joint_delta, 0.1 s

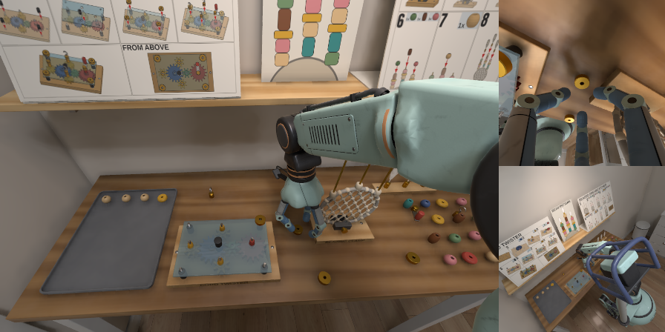R joints -12 7 102 -8 72 106, 398 56 47, -22 -14 -97, 1 -99 14, 41, tips 0 -28 146, 25 14 146, -25 15 146. Torso joints 28. Base. Head -3 42. Camera 105 206 518, 74 -4 -67, -5 -100 0

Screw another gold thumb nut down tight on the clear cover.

R500514509499477503499t500500500i500500500m500500500 B500500500
